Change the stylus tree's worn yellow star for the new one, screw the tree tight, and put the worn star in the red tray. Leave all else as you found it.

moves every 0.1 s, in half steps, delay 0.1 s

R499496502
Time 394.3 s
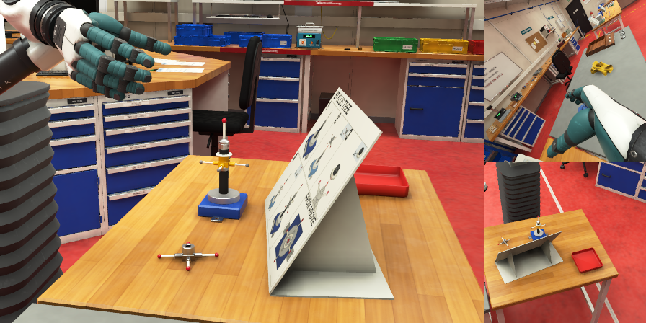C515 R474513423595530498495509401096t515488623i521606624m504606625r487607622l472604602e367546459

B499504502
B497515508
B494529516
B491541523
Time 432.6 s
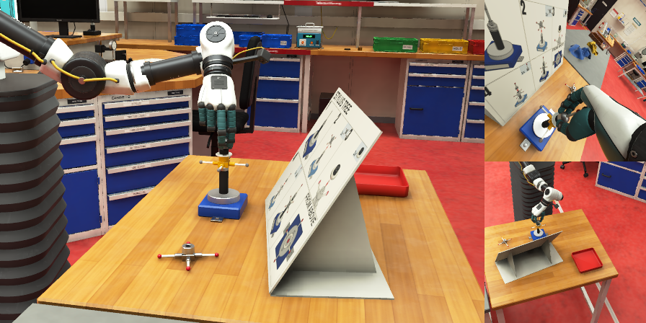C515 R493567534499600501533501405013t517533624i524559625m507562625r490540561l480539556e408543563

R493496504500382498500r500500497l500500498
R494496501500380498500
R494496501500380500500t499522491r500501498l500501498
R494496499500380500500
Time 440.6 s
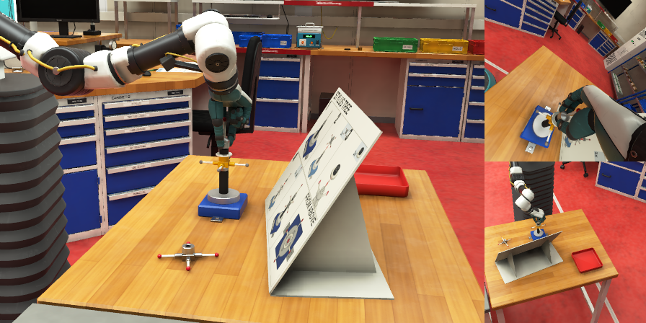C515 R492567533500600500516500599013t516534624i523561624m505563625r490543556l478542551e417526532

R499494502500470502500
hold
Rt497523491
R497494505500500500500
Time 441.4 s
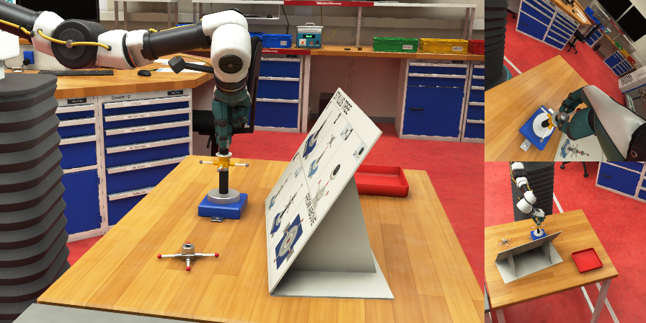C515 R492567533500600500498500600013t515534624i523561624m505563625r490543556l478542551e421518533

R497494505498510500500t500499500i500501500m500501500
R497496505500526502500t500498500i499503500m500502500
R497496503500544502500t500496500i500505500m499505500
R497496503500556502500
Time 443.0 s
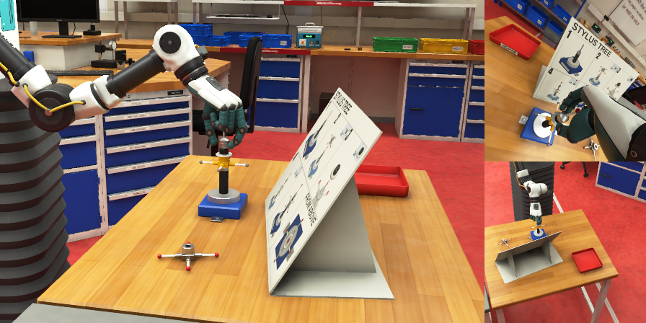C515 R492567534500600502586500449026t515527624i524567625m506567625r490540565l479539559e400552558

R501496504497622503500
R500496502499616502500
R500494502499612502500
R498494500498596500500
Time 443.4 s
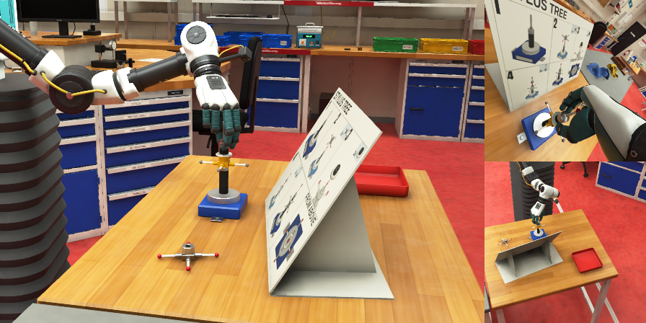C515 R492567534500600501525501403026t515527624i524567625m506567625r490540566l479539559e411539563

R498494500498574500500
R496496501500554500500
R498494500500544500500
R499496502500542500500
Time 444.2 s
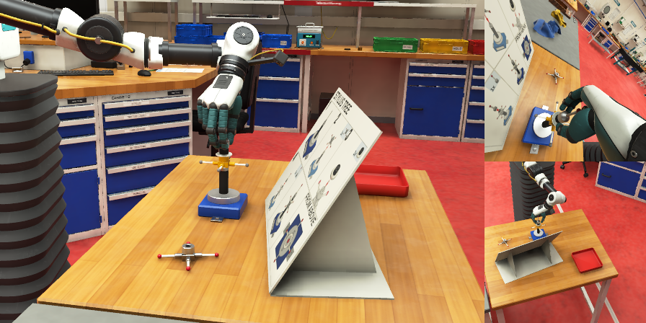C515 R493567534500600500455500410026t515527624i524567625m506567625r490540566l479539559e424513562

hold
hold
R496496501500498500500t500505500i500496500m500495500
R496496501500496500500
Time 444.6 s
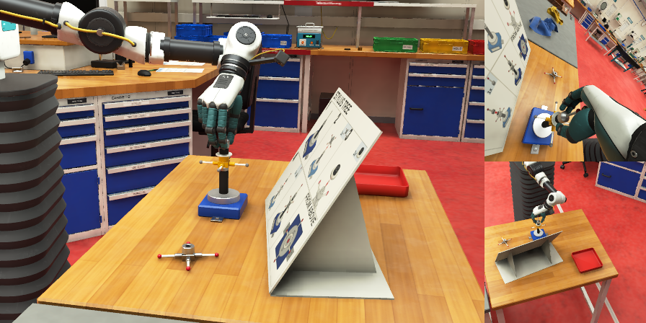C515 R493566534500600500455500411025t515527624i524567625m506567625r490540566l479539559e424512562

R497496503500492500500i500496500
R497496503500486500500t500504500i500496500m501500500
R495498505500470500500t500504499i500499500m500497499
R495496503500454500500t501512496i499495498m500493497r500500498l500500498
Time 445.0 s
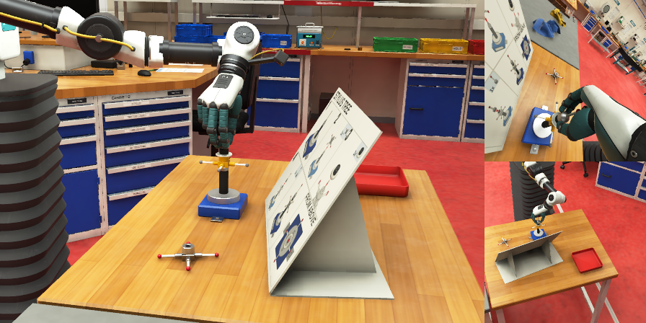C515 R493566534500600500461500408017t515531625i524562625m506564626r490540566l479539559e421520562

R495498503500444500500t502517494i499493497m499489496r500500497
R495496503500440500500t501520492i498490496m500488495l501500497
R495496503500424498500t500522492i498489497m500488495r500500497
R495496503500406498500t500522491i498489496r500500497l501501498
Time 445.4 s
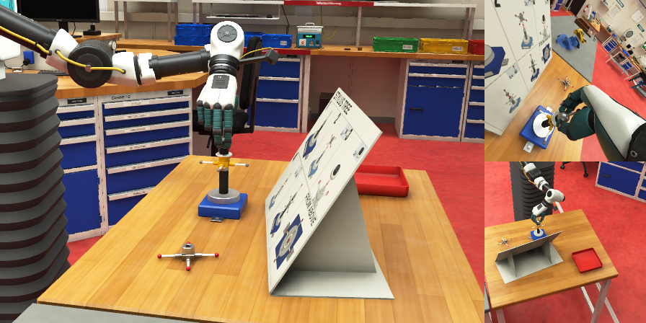C515 R492567534500600501504501400014t517534624i523561625m507563625r490540562l479539556e413536563

R495496503500392498500l500501498
R495496503500386500500r500500497l500500498
R494496501500382500500t499522491l500500498
R496496501500382500500r500501497l500501498
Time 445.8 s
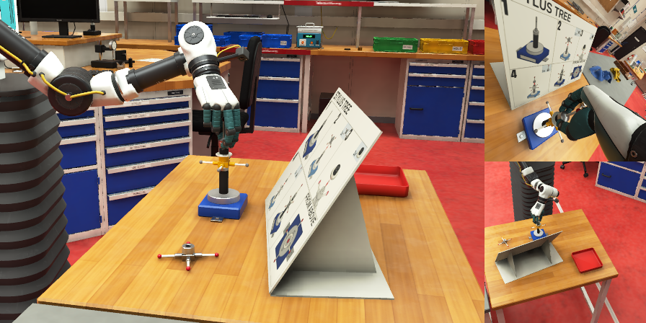C515 R492567534500600501563501422013t517534623i523562625m507563625r490540560l479540554e402550560

R496496501500380498500
R496496501500378498500
R496494499500378500500t499521491m499487494r499501499l500501498
R496494499500380502500
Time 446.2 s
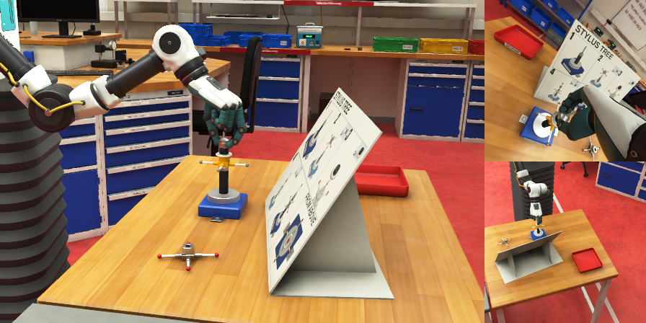C515 R492567534500600499600500490013t516534623i523561624m507563625r491541557l479541552e398554546

R498494499502380501500
R498492499502380501500r500501499
R498492499502382501500
R498490499502384500500
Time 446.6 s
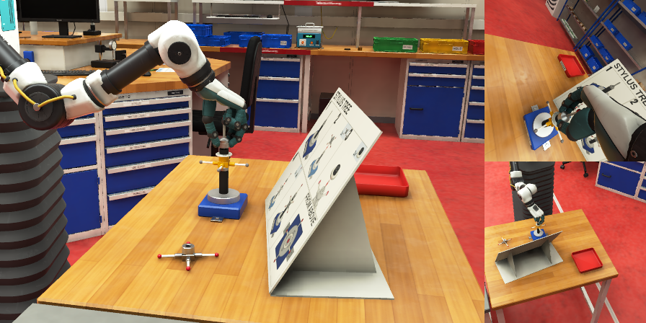C515 R491566534499600499570501571013t515534623i523561624m506563625r490542556l478542551e404545532

R498492499504400499500i499491497
R498492500504422501500
R498492500502440501500
R500492500500446500500
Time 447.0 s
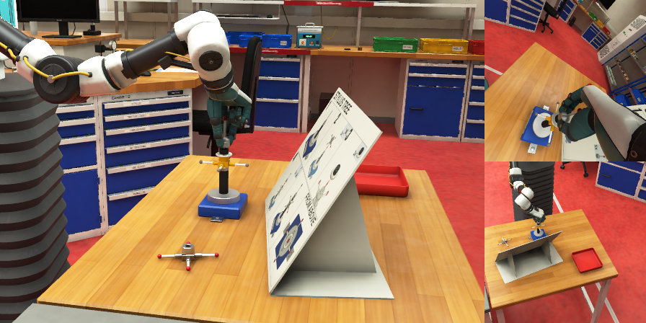C515 R491566533500600500525500597013t515534623i524560624m506563625r490543556l478542551e415530531

R498492500500452500500
R497494503500468500500t500514495i499495498m499490496
Ri499495499
hold
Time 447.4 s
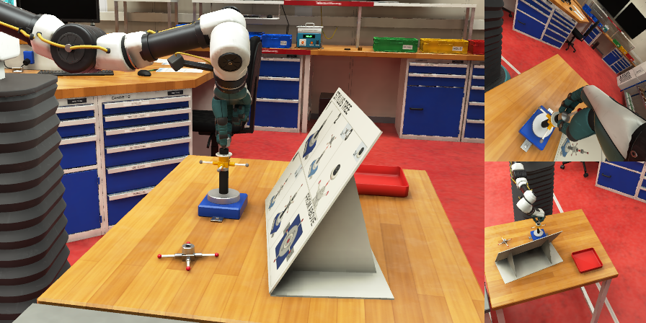C515 R492566533500600500498500600014t514533623i524561624m506563625r490543556l478542551e421518533

hold
hold
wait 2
R495494503
hold
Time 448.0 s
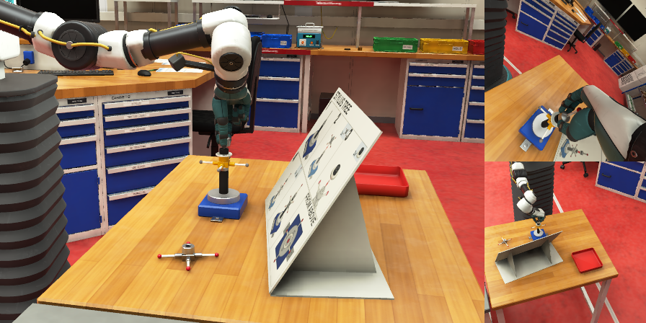C515 R492566533500600500498500600014t514533623i524561625m506563625r490543556l478542551e421518533

hold
hold
R497490503500510500500
R497484503500522500500
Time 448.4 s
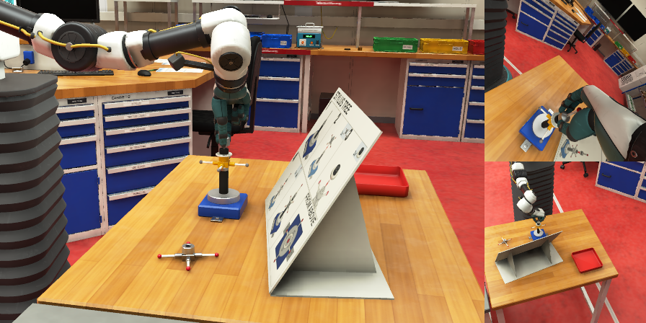C515 R492565533500600500500500600014t514533623i524561625m506563625r490543556l478542551e420520533

R497476503500540500500
R499468504500552500500t501514496
R500464510500560500500
R506468517500560500500t501516495i499494498
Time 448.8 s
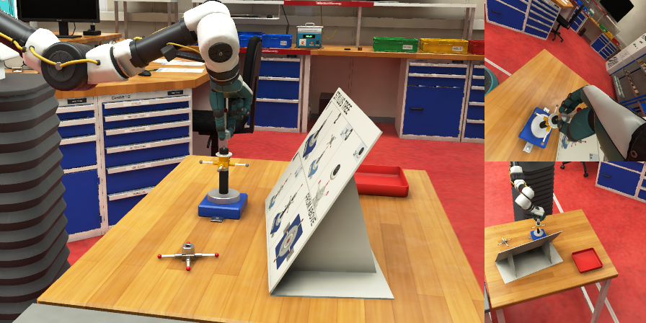C515 R492560534500600500531500595014t514533623i524560625m506563625r490543556l478542551e414531530

R519476534500562500500t502518493i498493497m500489495
R532488554500562500500t502521492i498491496m500487494
R542514570500562500500t502522492
R545540573500562500500
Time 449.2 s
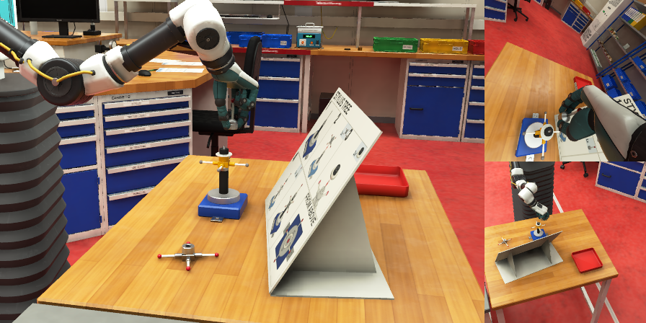C515 R498559542500600500566500575013t515534623i523560624m506563625r490543556l478542551e412538538

R543564568500560500500i499491497
R538578561500560498500
R534594553498562499500
R529600551498562499500
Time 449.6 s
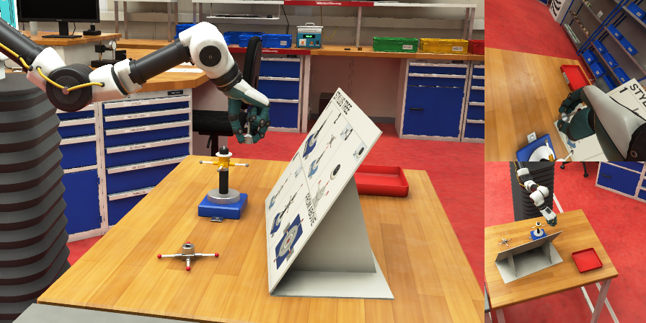C515 R506573554499600501591500542013t515534623i524560624m506563625r490543556l478542551e409543552

R526604545498558499500
R522604540498550499500
R515596527498536499500
R508582517498520499500
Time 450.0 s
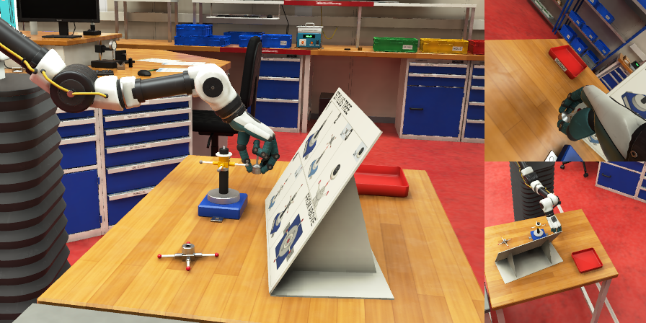C515 R511593561500600501599500510013t515534623i524560624m506563625r490543556l478542551e408543562

R502560508500510498500
R499536504
R497514503
R496502501498500500500t502514495i499495498m500490495
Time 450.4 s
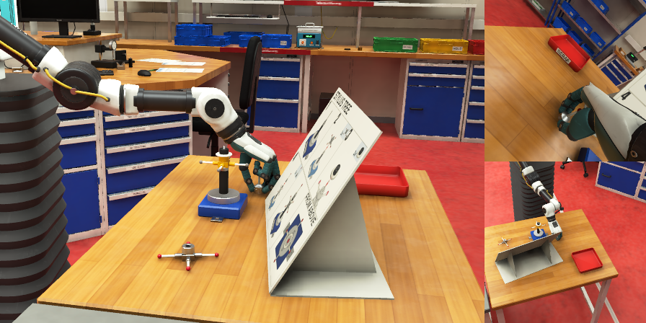C515 R511602562500600501600500506013t515534623i524560624m506563625r490543556l478542551e408542562

Ri499495499m500490496
hold
hold
hold
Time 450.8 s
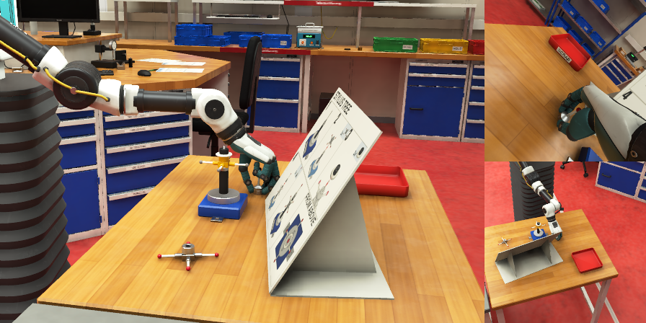C515 R511602562500600500600500506014t516533623i524561625m506563625r490543556l478542551e408542562

hold
R500496500
hold
hold
hold
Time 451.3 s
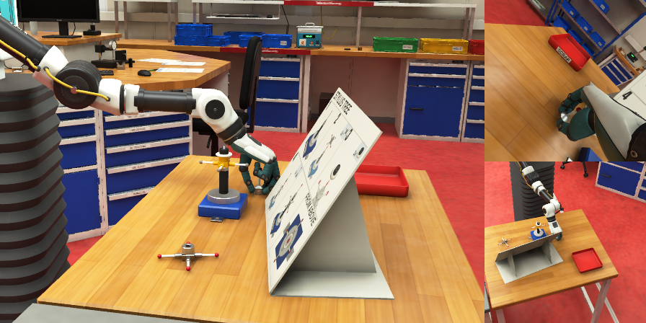C515 R511602561500600500600500506014t516533623i524561625m506563625r490543556l478542551e409542562

Rt500510497i499496498m499492497
Rt500504499i500499499m500497499
Rt500499500i500501500m500501500
Rt500497500i500503501m501503500
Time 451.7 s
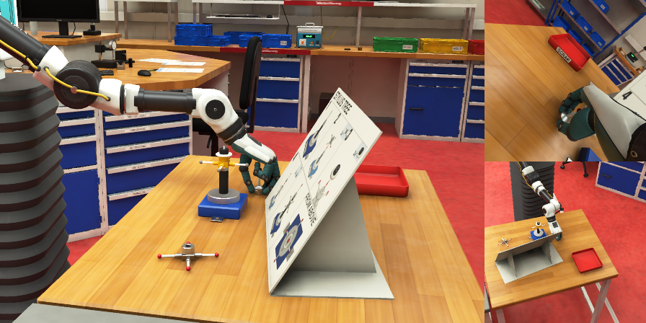C515 R511602561500600500600500506017t515532624i524562625m506564625r490543556l478542551e409542562

Rt500495500i500505501m500505500
Rt500488500i500512500m500511500r500500503l500498504
Ri500510500m500508500r500499504l500499503
Rt500493501r500498507l501498506
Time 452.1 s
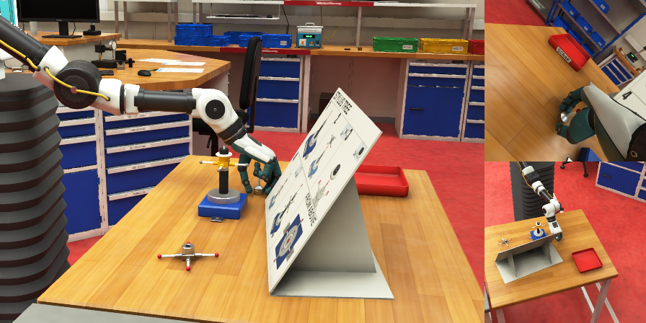C515 R511602561500600500600500506038t515521624i524573625m507574625r490542559l478541554e409542562

Rr500499504l500499502
Rr500501503l500500502
R499492502r500500502l500500502
R499472502r500500502
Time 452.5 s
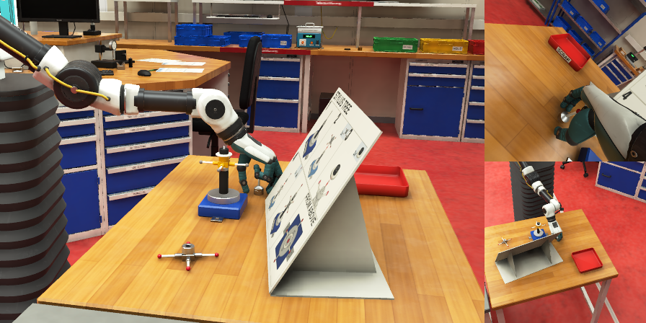C515 R511602561500600500600500506040t515520625i524574625m507574625r490542563l478540556e409542562

R499446502
R496420501r500500502l500500502
R493404496504504499500r500499501
R485400481515514494500r500499501
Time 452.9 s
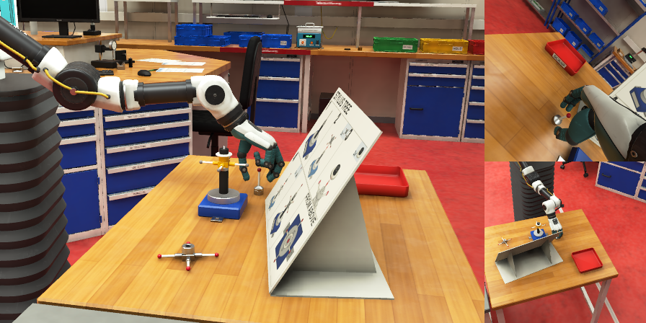C515 R511589561500600501600500505040t515520625i524574625m507574625r490541566l478540559e407543563

R474410463528528489500l501499501
R463426449538538487500
R459440444542542486500
R457450445543544483500
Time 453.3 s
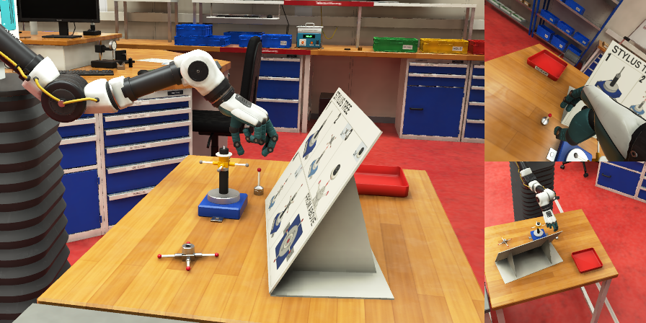C515 R505573552513596524597492478040t515520625i524574625m507574625r490540566l479539560e400552557

R457456445545546483500
R457458445545544483500
R457460443543544483500
R455466443543544483500
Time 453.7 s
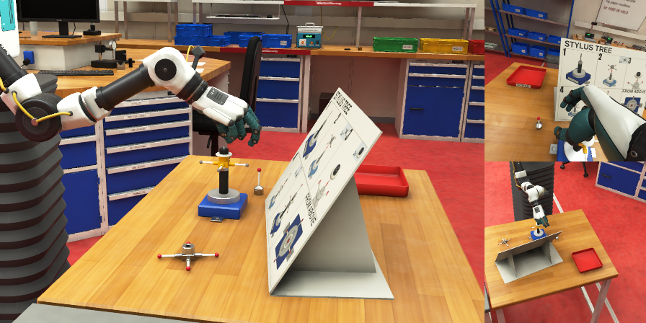C515 R499566543532585542587491451040t515520625i524574625m507574625r490540566l479539560e389560547

R456472445543544483500
R461480452537538485500
R468488461530530488500
R480494478517518494500
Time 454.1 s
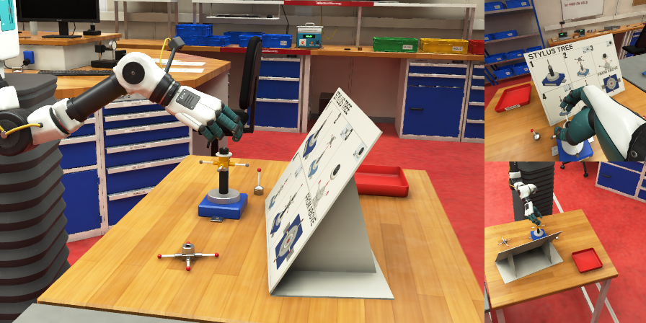C515 R492562533552569550571498430040t515520625i524574625m507574625r490540566l479539560e378566539

R492496492508508498500
hold
hold
hold
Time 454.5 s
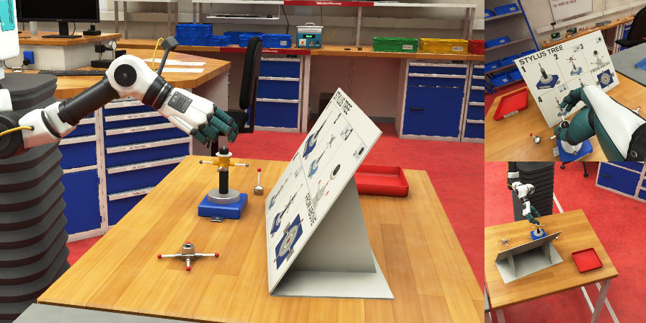C515 R491562532554567551568500427040t515520625i524574625m507574625r490540566l479539560e376566538

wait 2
Rt500497500i499505501m499496498
Rt500487501i497515502m498483488
Rt500476500i495525500m499471468
Rt500473498i493525497m500476459
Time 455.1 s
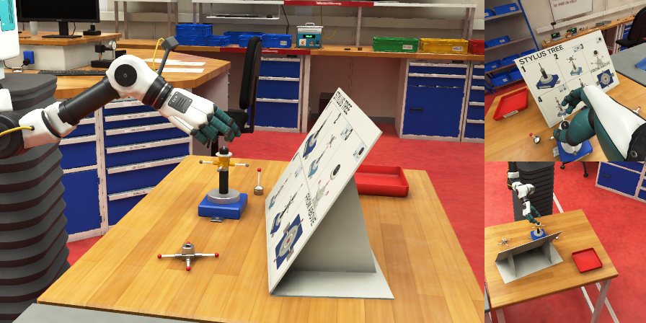C515 R491562532554567551568500427055t515502626i520594627m505549602r490540566l479539560e377566538

R497496503t500480497i494516496m501488465
Rt500490498m501498481
Rm501500492
hold
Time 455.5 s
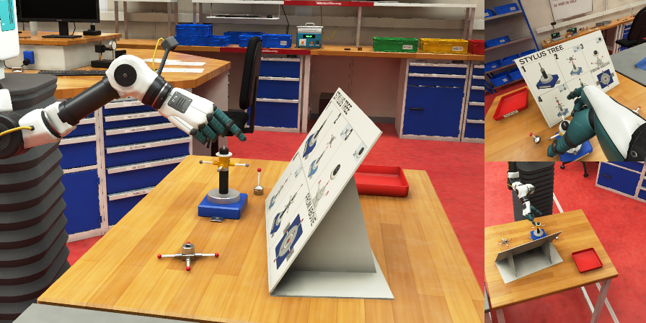C515 R491562532554567551568500427072t515488623i515605623m506544575r490540566l479539560e376566538

hold
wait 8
R500510502t500509501i500483502
R500524502t500511501i500481502
R499534502t500515501i500483501
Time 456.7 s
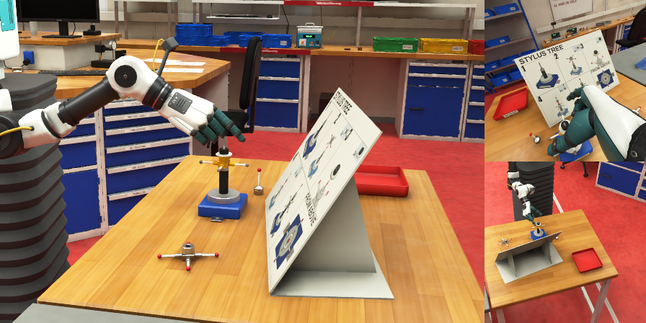C515 R491564532554567551568500427057t515495624i515591625m506544574r490540566l479539560e376566538

R499532502t500512500i500487500
R499528502t500513500i500487500
R499522502t500513500i500489500
R498512500t500512500i500495500
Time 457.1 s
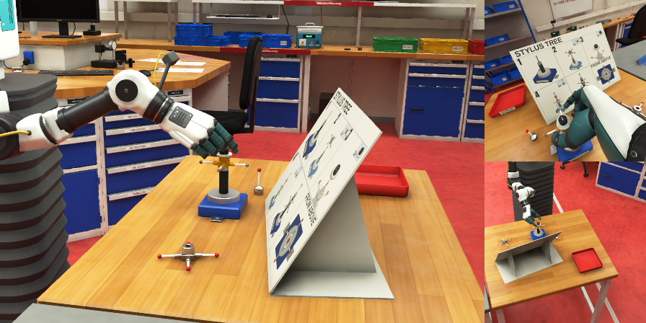C515 R491570532554567551568500427031t515513624i515574625m506544574r490540566l479539560e374567538

Rt500499500i500499500
Rt500505499i500492499m500500499r500500499l500501499
Rt500503500i500499500m500499500r499500500
Rr500500501
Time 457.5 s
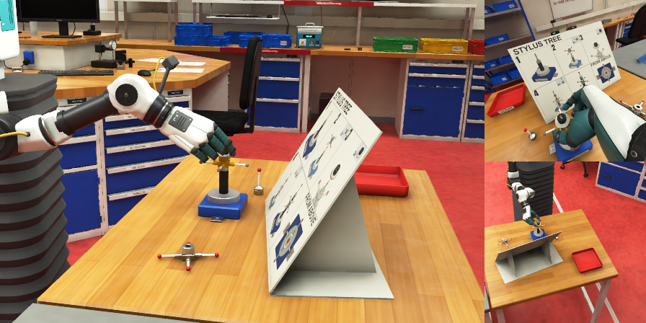C515 R491571532554567551568500427024t515517624i515570625m507544574r490540565l479539559e373567538

Rt500503500i500499500r500500501
Rt500512498i501488498m500500498r500500498l500500499
Rt500505499i500496499m500501500r500500499l500499500
Rt499499501i499505501r500500501
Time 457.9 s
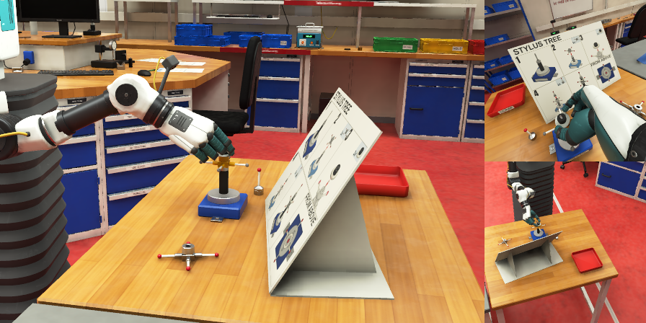C515 R491571532554567551568500427013t515526623i516564624m507543573r490540565l478539559e373567538

Rt500500501i499500501r500500501
R499496502t500502501i500498501
Rt500505500i500495500
Rt500505500i500495500
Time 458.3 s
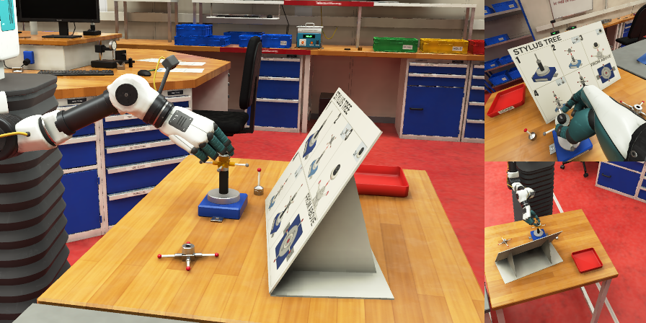C515 R491571532554567551568500427014t515526624i515566625m507544574r490540566l478539559e373567538

Rt500505500i500495500
Rt500505500i500495500
Rt500505500i501495500
Rt500502499i501497499
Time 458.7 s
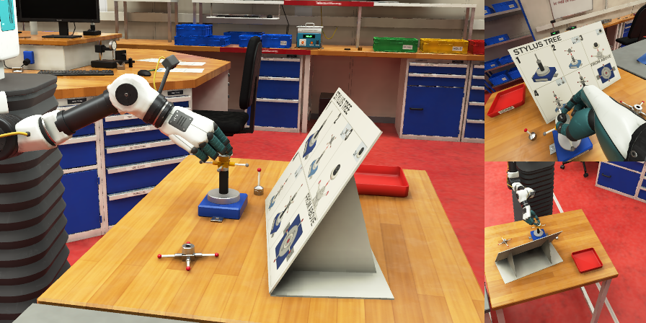C515 R491571532554567551568500427008t515530625i515562626m507544574r490540566l478539559e373567538

Rt500506498i501493498m500500498r500501498l501501499
Rt500507497i501493497m500500497r500500497l501501497
R499488502t500508498i501492498m500500497r500500497
R499470502m500500497r500500497l500500498
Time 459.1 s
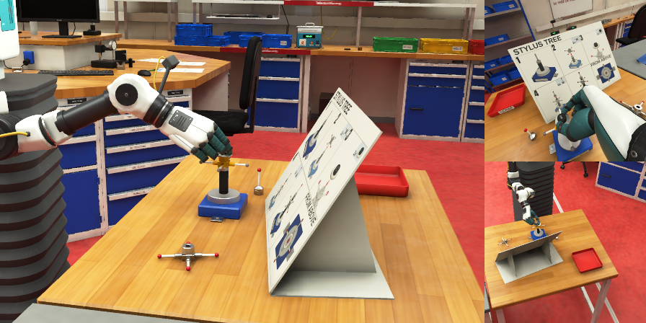C515 R491571532554567551568500427008t515530624i516561625m507544572r490540563l479540557e373567538

R501448498m500500497r500500497l500500498
R503430489m500500497r500500497l500500498
R514440466500504500500
R528466431500506500500m500500497r500501498l500501498
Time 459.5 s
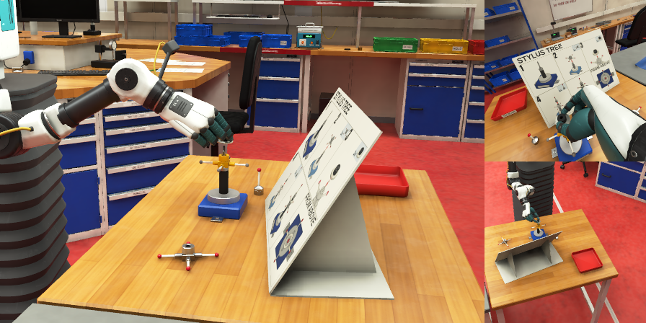C515 R493560529555567551568500427008t515530624i516560626m507544568r490540560l479540554e378565535

R538512410500510500500
R537550408500510500500
R530582429500512498500m500500498r500501498l500501499
R520602448500512498500
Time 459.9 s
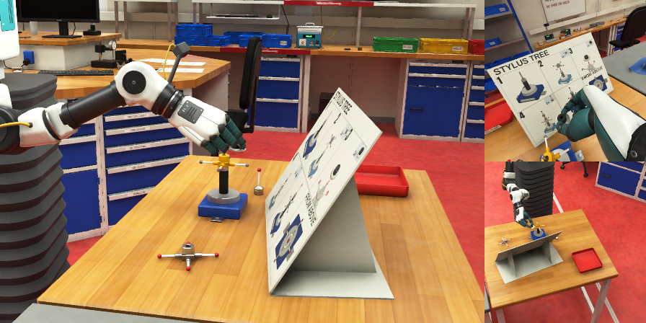C515 R501570511558567547562500422008t515530624i516560626m507544565r490541558l478541553e381561525

R512614466500512498500
R507618478498510500500
R505614486498508500500
R502600493
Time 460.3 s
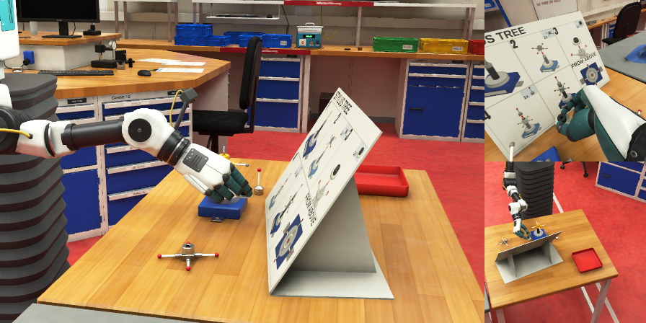C515 R503592506560567543558500418008t515530624i516560626m507544565r490542557l478541552e381561528

R500578498
R496552501500502500500
R496526501
hold
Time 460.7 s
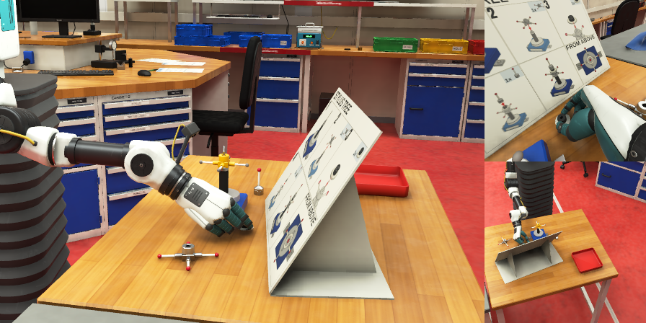C515 R503602506561567543557500418008t515530624i516560626m507544565r490542557l478541552e382561530

hold
hold
R499498502
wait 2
Rt500504499i500496499
Rt500499500i500499500
Rt500498500i500502500
Rt500496500i500504500
Rt500490500i500513500m500500502r500500502l500500502
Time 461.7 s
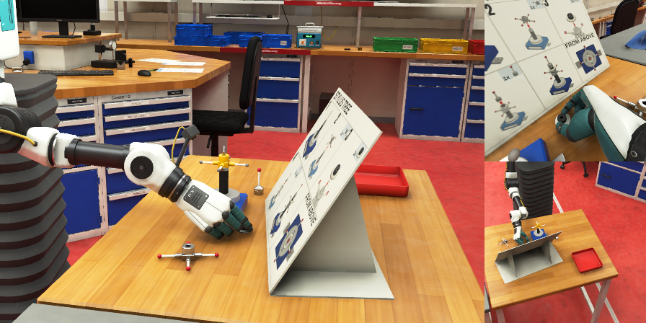C515 R503602506561567542557500418010t516528624i516562626m507544565r490542557l478541552e383561530

Rt499488500i499515499m500501504r500498503l500499504
Rt499489499i499511499m500500504r500499506
Ri499502500m499500506l501498504
Rt499496500r500500504
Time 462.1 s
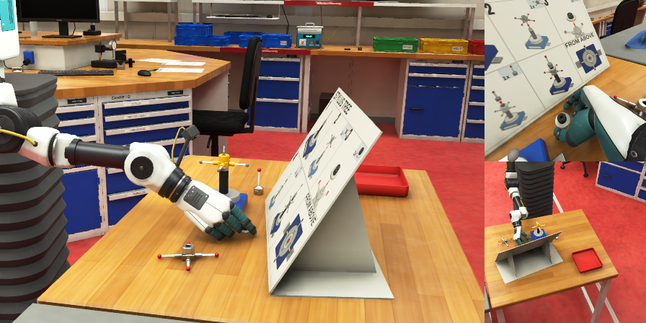C515 R503602506561567542557500418029t515516624i515576625m507544570r490540563l478540557e383561530

Rt500502500m500499505r500500503l501499503
Rt500507500i500497499m500499502l500500501
Rt501511500i501493499m500500498r500501498l500501498
R499486502i501494499m500500497r500500497l501500497
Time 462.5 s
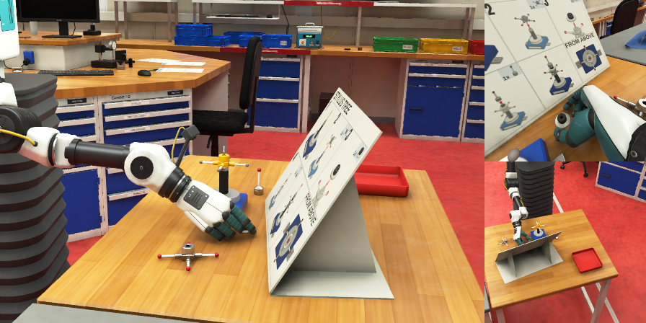C515 R503602506561567542557500418020t515523624i515570625m506544572r490541564l479540558e383561530

R499470502t500507499i500495499m500500497l501500497
R499442502500500498500t499497501i499504501m500500502r500500502l500499502
R496416507t499495501l500500502
R493396514501500498500r500500502l500500502
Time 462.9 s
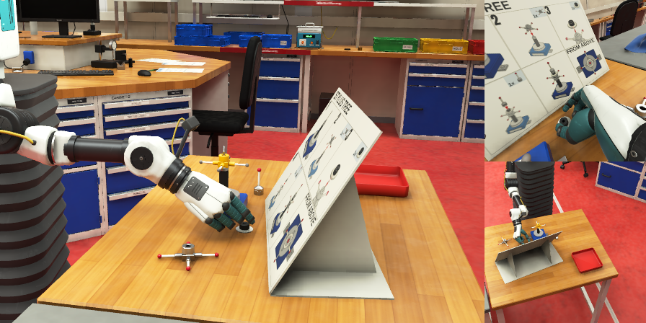C515 R502591506561567542557500418021t515522625i515573626m506544573r490541565l479539558e381562529

R489386523503502497500i500501500m500500502r500500502l500500502
R484384535503502495500
R479388547502500493500l500500501
R471404565504500493500
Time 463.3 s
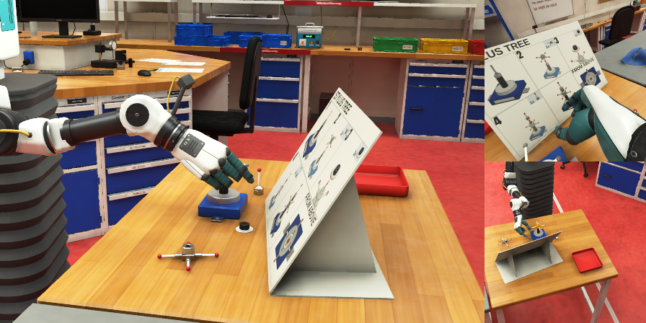C515 R500572512564564543556499417023t515521625i515573626m506543574r490540566l479539560e379563529

R462424581505500495500
R458458591505502495500
R460498590
R470534571503500497500
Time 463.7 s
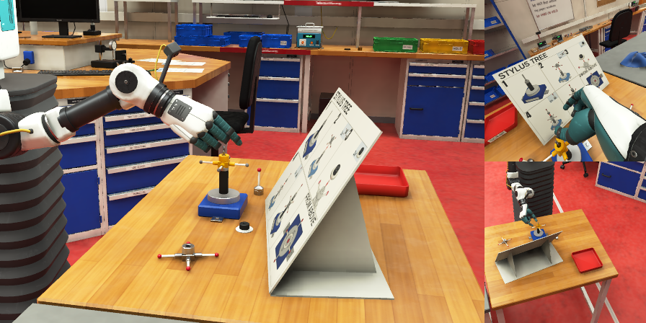C515 R493563528566561543555500416023t515521625i515573626m506543574r490540566l479539560e374567541

R483546539
R493548514
R499544502
R500532502
